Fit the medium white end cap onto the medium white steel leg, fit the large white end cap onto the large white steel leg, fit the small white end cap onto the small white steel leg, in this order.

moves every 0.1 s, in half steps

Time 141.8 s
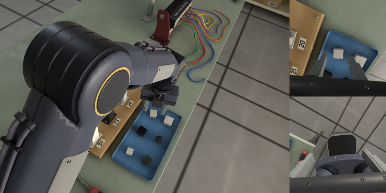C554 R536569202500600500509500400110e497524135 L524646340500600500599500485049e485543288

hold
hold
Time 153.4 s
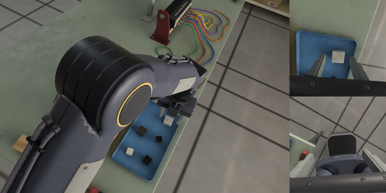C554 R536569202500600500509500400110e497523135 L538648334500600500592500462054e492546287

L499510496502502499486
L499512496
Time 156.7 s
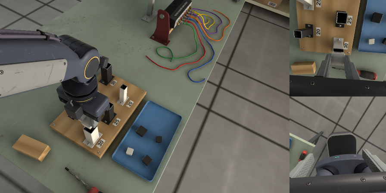C554 R536569202500600500509500400110e497523136 L475623314500600500588500453029e445520257

L500518496501502502500
L499520496
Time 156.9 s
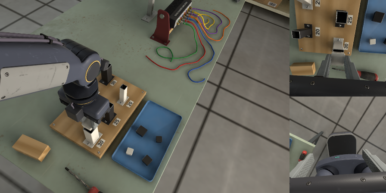C554 R536569202500600500509500400110e497523136 L475626314499600500588501452029e446520258

L499514496502502499500
L499510496
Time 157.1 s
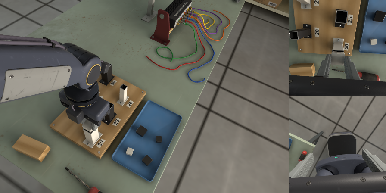C554 R536569202500600500509500400110e497523136 L475627314500600500587500452029e446520259

L499508498
L499508498
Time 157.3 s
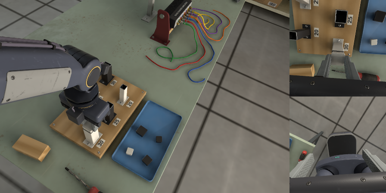C554 R536569202500600500509500400110e497523136 L475628314500600500587500452029e447520259

L497508499
L499506498
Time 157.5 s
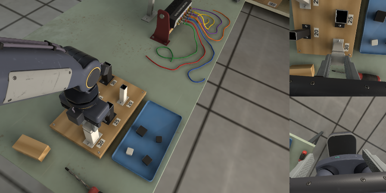C554 R536569202500600500509500400110e497523136 L475629314500600500587500452029e447520260

hold
hold
L499506498
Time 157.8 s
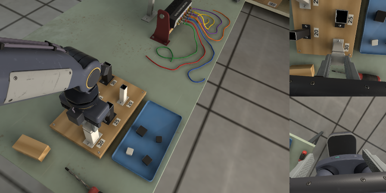C554 R536569202500600500509500400110e497523135 L475629314500600500587500452029e447520260

L499510498
L499516498
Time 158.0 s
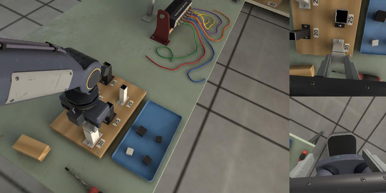C554 R536569202500600500509500400110e497523135 L475629314500600500587500452029e448520260

L499516498
L499518498
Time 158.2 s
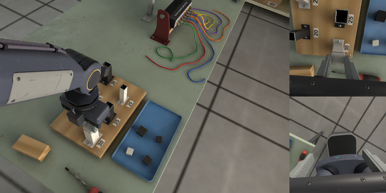C554 R536569202500600500509500400110e497523135 L475630314500600501587501451029e448520261

L499518498
L499514498
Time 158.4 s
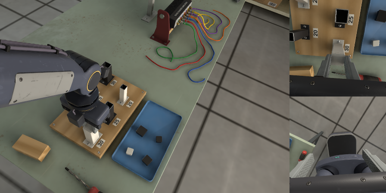C554 R536569202500600500509500400110e497523135 L475631314500600501587500451029e449521261

L499514498
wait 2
L499508498
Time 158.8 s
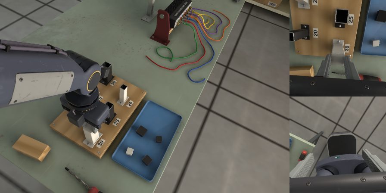C554 R536569202500600500509500400110e497523135 L475631314500600501587500451029e449521261

L499502498
L499498498
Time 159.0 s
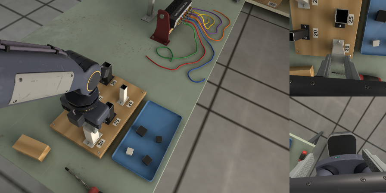C554 R536569202500600500509500400110e497523135 L475631314500600501587500451029e449521261

L499496498
hold
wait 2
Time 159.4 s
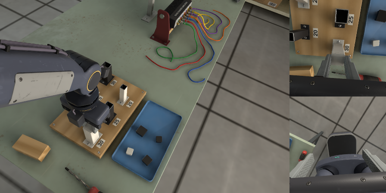C554 R536569202500600500509500400110e497523136 L475631314500600500587500451029e449521261

L499498498500500500513
hold
hold
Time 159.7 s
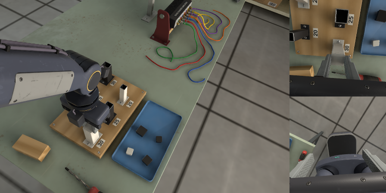C554 R536569202500600500509500400110e497523136 L475631314500600500587500451031e449521261

hold
hold
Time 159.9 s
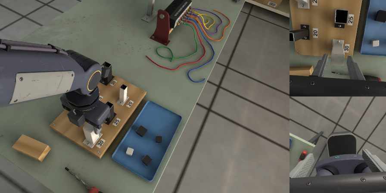C554 R536569202500600500509500400110e497523136 L475631314500600500587500451042e449521261

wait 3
L497500497
hold
hold
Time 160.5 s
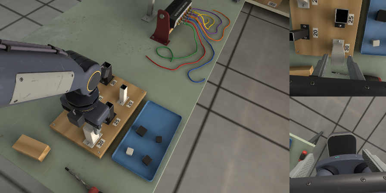C554 R536569202500600500509500400110e497523136 L475631314500600500587500451042e449521261

hold
L503476497500498500503
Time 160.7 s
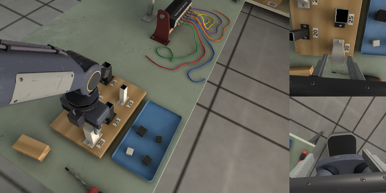C554 R536569202500600500509500400110e497523136 L475631314500600500587500451042e449521261

L515458494
L544466485500492500500
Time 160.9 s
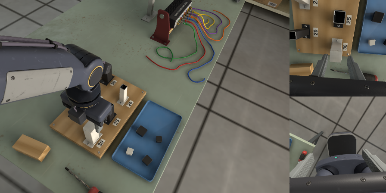C554 R536569202500600500509500400110e497523136 L477626313500600500588501453045e447520259

L570490475500486500500
L581522471500482500500
